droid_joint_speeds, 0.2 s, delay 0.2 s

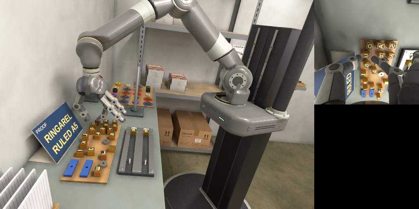R joints 35 42 33 90 -44 68 -171, 640 -117 64, -4 1 -100, -93 36 4, 26, tips 0 -26 176, 30 124 157, 0 23 178, -30 122 159. Torso joints 683. Base. Camera 726 636 463, -40 -83 -39, -91 38 13

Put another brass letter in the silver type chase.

[-0.02, 0.07, -0.03, 0.03, -0.01, -0.12, 0.08, 0.83, 0.000, 0.000, 0.000, 0.000, 0.000, 0.000, 0.000, 0.000, 0.000, 0.000, 0.000, 0.000, 0.001, 0.000, 0.000, 0.00]
